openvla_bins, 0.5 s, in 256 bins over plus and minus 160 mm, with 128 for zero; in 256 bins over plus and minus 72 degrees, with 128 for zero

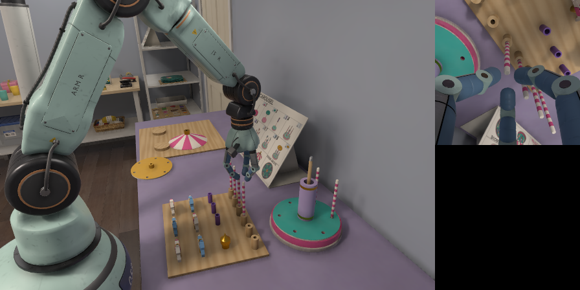R 74 85 809, 5 90 42, -63 -30 72, 18, tips 0 -17 147, 14 9 146, -15 9 147. Base. Camera 616, -5 -90 -42

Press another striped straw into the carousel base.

128 159 142 128 129 129 32 128 128 128 128 128 128 128 128 128 128 128 128
